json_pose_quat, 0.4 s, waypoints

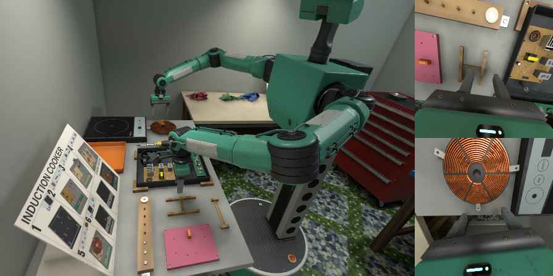R 636 -517 68, 0 0 -100, 99 17 0, 80. L 608 153 79, 0 0 -100, 1 -100 0, 44. Base. Camera 724 765 661, -27 -82 -50, -96 24 12
{"right": {"position": [0.636, -0.517, 0.068], "rotation": [0.000, -0.646, -0.764, 0.000], "gripper": 0.080}, "left": {"position": [0.608, 0.153, 0.079], "rotation": [0.000, 1.000, 0.004, -0.001], "gripper": 0.044}, "base": [0.000, 0.000, 0.000]}

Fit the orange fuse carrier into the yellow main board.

{"right": {"position": [0.636, -0.517, 0.069], "rotation": [0.000, -0.646, -0.764, -0.001]}, "left": {"position": [0.595, 0.311, 0.078], "rotation": [-0.001, 1.000, 0.004, -0.002]}}
